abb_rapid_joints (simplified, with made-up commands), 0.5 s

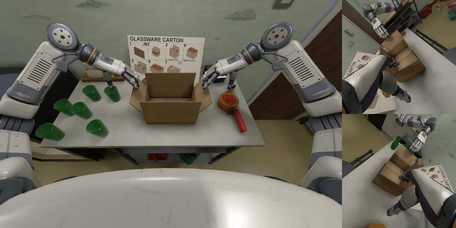R joints 59 53 -43 101 107 -86 -47, 492 -201 199, 0 9 -100, -1 100 9, 96, tips 15 -12 123, 21 102 125, 4 102 126, -12 106 122, -28 103 103. L joints 56 52 -39 103 106 -87 -45, 487 204 200, 0 -9 -100, -1 100 -9, 96, tips 15 13 123, 21 -101 126, 4 -103 126, -13 -107 122, -28 -103 103. Torso joints 698. Base. Head 0 57. Camera 120 0 556, 54 0 -84, 0 -100 0
T_ROB_R: MoveAbsJ [58.8,52.6,-42.5,101.5,107.1,-86.1,-47.1], v10, fine, tool0;
T_ROB_R: g_MoveTo 96.0;
T_ROB_R: Set_thumb [15.1,-12.0,123.0];
T_ROB_R: Set_index [20.9,102.0,125.5];
T_ROB_R: Set_middle [4.1,102.1,125.9];
T_ROB_R: Set_ring [-12.2,106.3,121.7];
T_ROB_R: Set_little [-27.8,102.9,103.0];
T_ROB_L: MoveAbsJ [56.3,52.4,-39.0,102.7,105.9,-87.2,-45.2], v10, fine, tool0;
T_ROB_L: g_MoveTo 96.0;
T_ROB_L: Set_thumb [14.7,12.7,122.8];
T_ROB_L: Set_index [20.6,-100.9,125.6];
T_ROB_L: Set_middle [4.0,-102.5,126.0];
T_ROB_L: Set_ring [-12.7,-106.6,121.6];
T_ROB_L: Set_little [-27.8,-103.4,102.8];
Set_torso [698.4];
Set_base [0.0,0.0,0.0];
Set_head [0.0,57.3];

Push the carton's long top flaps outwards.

T_ROB_R: MoveAbsJ [63.0,40.9,-47.1,105.3,92.3,-77.6,-37.3], v300, fine, tool0;
T_ROB_R: Set_thumb [15.2,-12.4,122.6];
T_ROB_R: Set_index [21.0,105.1,124.4];
T_ROB_R: Set_middle [4.1,106.1,124.9];
T_ROB_R: Set_ring [-12.2,105.9,121.6];
T_ROB_R: Set_little [-28.3,104.7,101.8];
T_ROB_L: MoveAbsJ [63.0,39.0,-44.3,104.1,106.9,-89.9,-30.8], v300, fine, tool0;
T_ROB_L: Set_thumb [14.7,12.7,122.9];
T_ROB_L: Set_index [20.6,-105.9,123.6];
T_ROB_L: Set_middle [4.0,-106.5,125.0];
T_ROB_L: Set_ring [-12.7,-105.8,121.7];
T_ROB_L: Set_little [-27.7,-104.7,101.8];
Set_head [0.1,57.3];
